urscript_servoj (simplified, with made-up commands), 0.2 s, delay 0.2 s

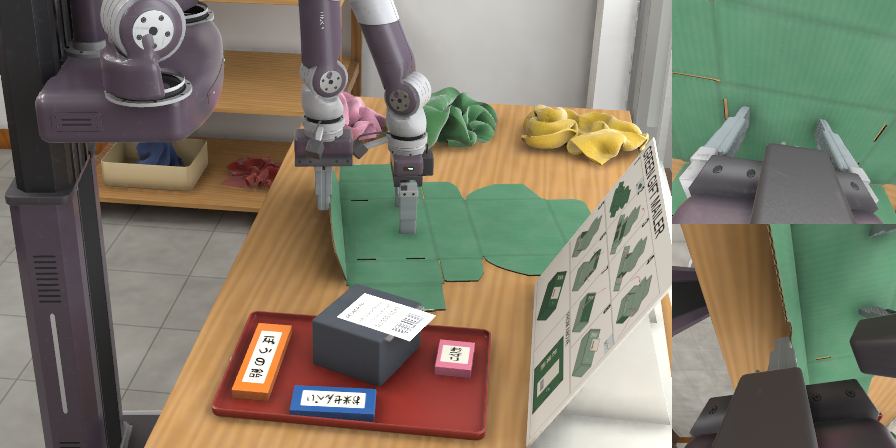R joints -23 28 48 101 4 3 -72, 319 -75 72, -1 0 -100, 100 2 -1, 0. L joints -26 65 19 71 0 24 27, 463 -11 15, 1 0 -100, 1 -100 0, 94. Torso joints 796. Base. Camera 326 -1778 896, 1 89 -45, 100 -1 0
right: servoj([-0.4100, 0.4887, 0.8451, 1.7556, 0.0759, 0.0604, -1.2589])
right: rq_move(255)
left: servoj([-0.4597, 1.1286, 0.3394, 1.2432, -0.0051, 0.4253, 0.4779])
left: rq_move(1)
set_torso([0.796])
set_base([0.000, 0.000, 0.0000])

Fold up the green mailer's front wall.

right: servoj([-0.2994, 0.3390, 1.0622, 1.5386, 0.5913, 0.2021, -1.8700])
right: rq_move(254)
left: servoj([-0.4579, 1.1334, 0.3143, 1.2749, -0.0008, 0.4162, 0.4708])
left: rq_move(0)
set_torso([0.788])
set_base([0.000, 0.000, -0.0001])
